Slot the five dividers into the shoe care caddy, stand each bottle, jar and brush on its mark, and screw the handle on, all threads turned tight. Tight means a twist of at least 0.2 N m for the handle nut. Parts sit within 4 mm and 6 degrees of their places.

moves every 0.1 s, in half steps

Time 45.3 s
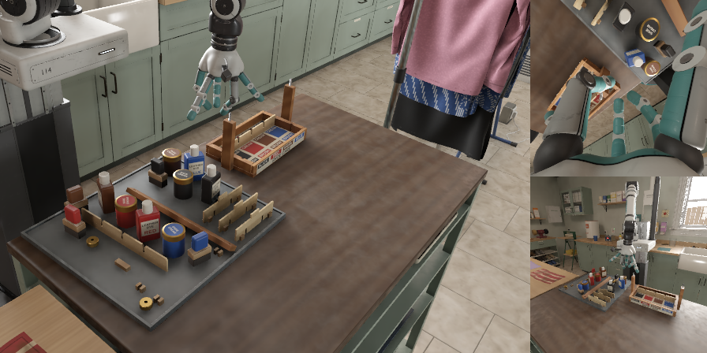C535 R482646532495600495430500572029t500478646i613463629m513518646r487518646l388464630e409520555

R441506381501516497500
R441514381501516497500
R439518382501514497500
R439522382501514497500
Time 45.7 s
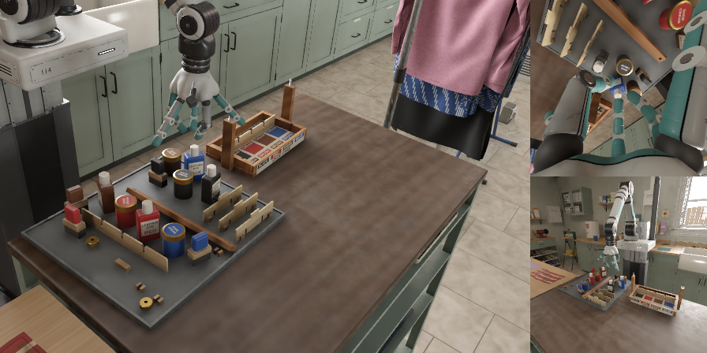C535 R470649506497600498439500579029t500478646i613463629m513518646r487518646l388464630e404519545

R442526383500516496500
R442532383500516496500
R443536385501514497500
R450540397501512497500
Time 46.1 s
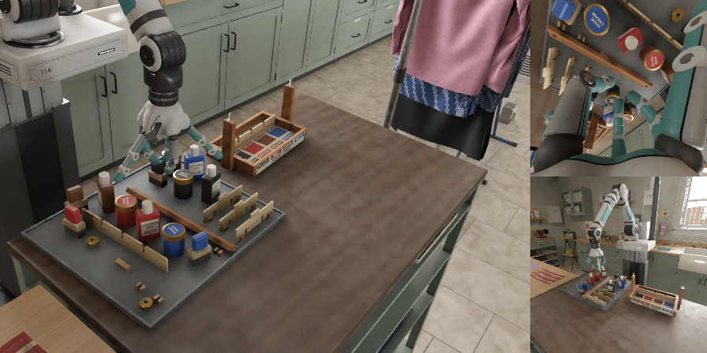C535 R458657481500600500448500586029t500478646i613463629m513518646r487518646l388464630e403523532

R456542414499510498500
R469538439500508500500
R479530465
R489522483497502499500
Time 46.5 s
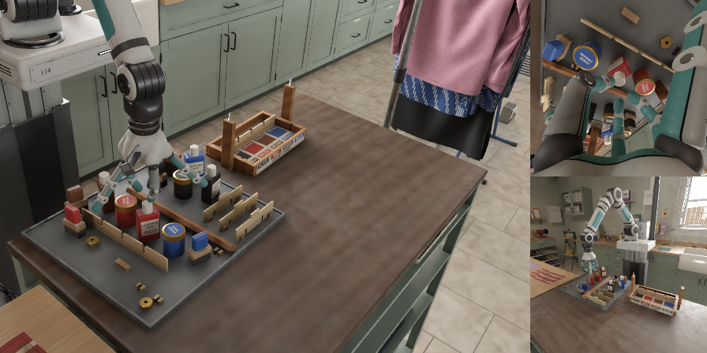C535 R453664470500600501452499588029t500478646i613463629m513518646r487518646l388464630e404529522

R496514495497502499500
R497506499
R500502500
hold
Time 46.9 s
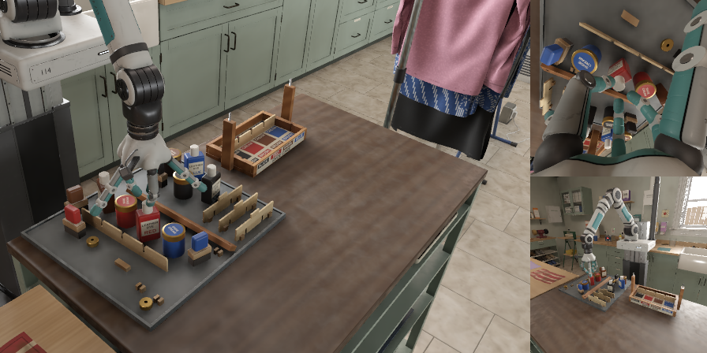C535 R453667469500600500453500588029t500478646i613463629m513518646r487518646l388464630e405530521

R498498501
hold
R496504502
R497512503
R497518503
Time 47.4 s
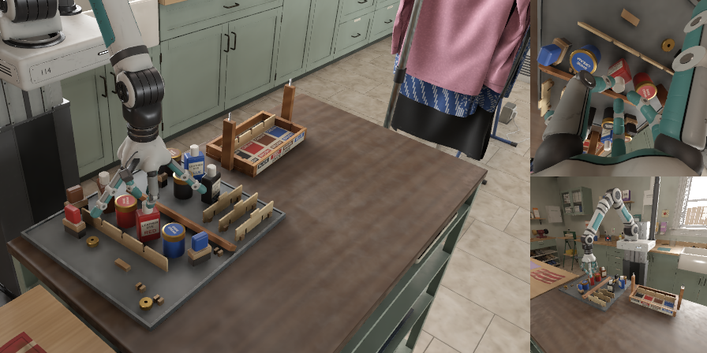C535 R453668469500600500453500588029t500478646i613463629m513518646r487518646l388464630e405530520

R499522503
R498524501
R498520501l499499499
R498514501t500504500m498497500r502497500
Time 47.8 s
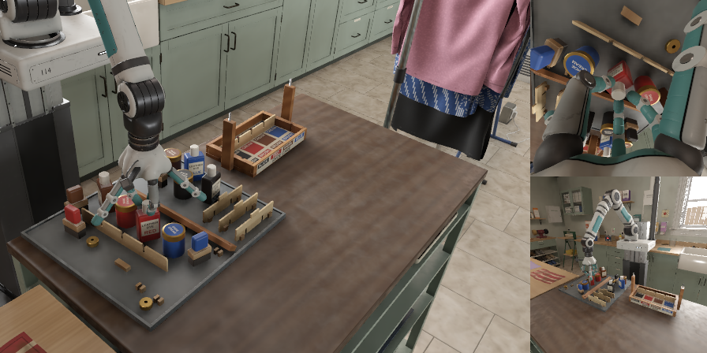C535 R453673469500600500453500588029t500478646i613463629m513518646r487518646l388464630e407533518

R498508501500500500500t500505500m498496500r503496500
Rt500505500m498496500r503496500l499500499
Rt500505500m497496500r503496500
Rt500501500m497496500r503496500
